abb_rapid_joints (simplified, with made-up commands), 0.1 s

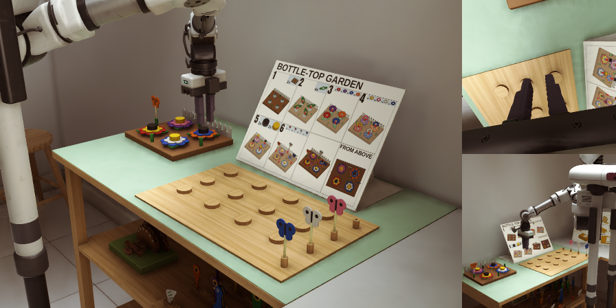R joints 61 111 -111 111 -78 64 146, 700 -83 151, 2 -1 -100, 98 -21 2, 20. Torso joints 679. Base. Camera -360 -993 601, 73 57 -37, 61 -79 0
MoveAbsJ [60.8,110.5,-110.6,111.3,-77.8,63.9,146.5], v10, fine, tool0;
g_MoveTo 19.7;
Set_torso [678.6];
Set_base [0.0,0.0,0.0];

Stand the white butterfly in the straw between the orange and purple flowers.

MoveAbsJ [70.8,108.7,-108.5,113.5,-80.2,66.2,139.7], v400, fine, tool0;
Set_torso [677.8];
Set_base [-0.1,-0.1,0.0];
